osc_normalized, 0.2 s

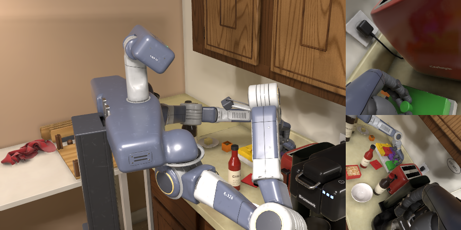R 349 -179 416, 0 0 -100, 69 72 0, 22, tips 15 29 124, 24 65 125, 6 66 125, -10 40 66, -21 39 59. L 702 271 70, -1 -3 -100, -88 48 -1, 10, tips 14 -34 124, 24 -59 125, 6 -59 125, -10 -43 56, -22 -42 51. Base. Camera -173 -1075 971, 25 89 -39, 96 -29 -5

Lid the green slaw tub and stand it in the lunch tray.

[0.000, 0.000, 0.000, 0.000, 0.000, 0.000, 0.54, 0.000, 0.000, 0.000, 0.000, 0.000, 0.000, 0.000, 0.000, 0.000, 0.000, 0.000, 0.000, 0.000, 0.000, 0.000, 0.001, -0.003, -0.020, 0.000, 0.000, 0.000, 1.00, 0.000, 0.000, 0.000, 0.000, 0.000, 0.000, 0.000, 0.000, 0.000, 0.000, 0.000, 0.000, 0.000, 0.000, 0.000, 0.000, 0.000, 0.000]
